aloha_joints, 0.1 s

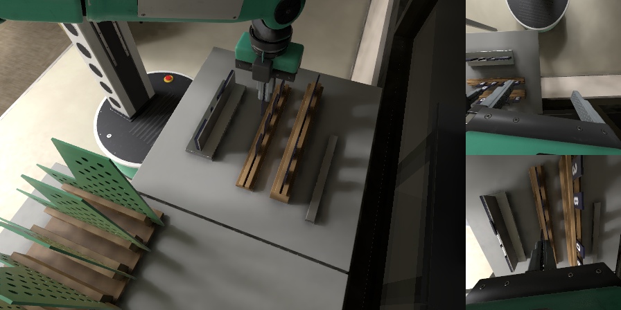R joints 114 24 -120 90 -67 71 -45, 629 -105 142, 1 1 -100, 98 21 1, 3. L joints 97 35 -64 111 -73 115 -99, 481 138 318, 0 0 -100, 0 100 0, 110. Torso joints 505. Camera 808 -467 593, -30 39 -87, 83 56 -3
[1.695, 0.607, -1.125, 1.929, -1.273, 2.010, -1.730, 1.00, 1.996, 0.412, -2.090, 1.576, -1.173, 1.241, -0.786, 0.03, 0.505]

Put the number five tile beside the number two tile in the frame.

[1.695, 0.607, -1.125, 1.929, -1.273, 2.010, -1.730, 1.00, 2.038, 0.490, -2.102, 1.771, -1.208, 1.212, -0.679, 0.00, 0.505]
